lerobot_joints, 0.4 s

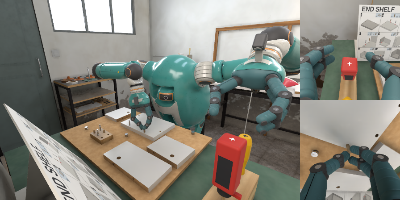R joints 118 30 -71 95 90 -79 -29, 445 128 66, 7 25 -97, -51 84 18, 0, tips 0 -9 145, 12 8 147, -12 3 145. L joints 140 119 -101 103 -89 44 -77, 585 506 274, 86 -3 -50, -5 -100 -2, 61, tips 0 40 145, 12 -39 147, -12 -39 147. Torso joints 391. Base. Camera 874 567 391, -69 -64 -32, -67 74 -3
{"right_j1.pos": 117.6, "right_j2.pos": 29.7, "right_j3.pos": -71.1, "right_j4.pos": 95.3, "right_j5.pos": 90.3, "right_j6.pos": -79.2, "right_j7.pos": -28.7, "right_grip.pos": 0, "right_thumb_x.pos": 0.0, "right_thumb_y.pos": -8.6, "right_thumb_z.pos": 145.4, "right_index_x.pos": 11.5, "right_index_y.pos": 7.8, "right_index_z.pos": 147.5, "right_middle_x.pos": -11.5, "right_middle_y.pos": 3.4, "right_middle_z.pos": 145.0, "left_j1.pos": 140.5, "left_j2.pos": 118.8, "left_j3.pos": -100.8, "left_j4.pos": 102.7, "left_j5.pos": -88.9, "left_j6.pos": 43.8, "left_j7.pos": -76.9, "left_grip.pos": 49, "left_thumb_x.pos": 0.0, "left_thumb_y.pos": 39.7, "left_thumb_z.pos": 145.2, "left_index_x.pos": 11.5, "left_index_y.pos": -38.7, "left_index_z.pos": 146.7, "left_middle_x.pos": -11.5, "left_middle_y.pos": -38.6, "left_middle_z.pos": 146.6, "t1.pos": 391.1, "forward.pos": 0.0, "left.pos": 0.0, "turn_left.pos": 0.0}

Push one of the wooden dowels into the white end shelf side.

{"right_j1.pos": 117.5, "right_j2.pos": 29.7, "right_j3.pos": -71.1, "right_j4.pos": 95.4, "right_j5.pos": 90.2, "right_j6.pos": -79.2, "right_j7.pos": -28.7, "right_grip.pos": 5, "right_thumb_x.pos": 0.0, "right_thumb_y.pos": -13.8, "right_thumb_z.pos": 145.6, "right_index_x.pos": 11.5, "right_index_y.pos": 12.8, "right_index_z.pos": 147.7, "right_middle_x.pos": -11.5, "right_middle_y.pos": 8.3, "right_middle_z.pos": 145.0, "left_j1.pos": 140.5, "left_j2.pos": 118.8, "left_j3.pos": -100.8, "left_j4.pos": 102.7, "left_j5.pos": -88.9, "left_j6.pos": 43.8, "left_j7.pos": -76.9, "left_grip.pos": 49, "left_thumb_x.pos": 0.0, "left_thumb_y.pos": 39.9, "left_thumb_z.pos": 145.2, "left_index_x.pos": 11.5, "left_index_y.pos": -38.6, "left_index_z.pos": 146.7, "left_middle_x.pos": -11.5, "left_middle_y.pos": -38.5, "left_middle_z.pos": 146.6, "t1.pos": 391.1, "forward.pos": 0.0, "left.pos": 0.0, "turn_left.pos": 0.0}
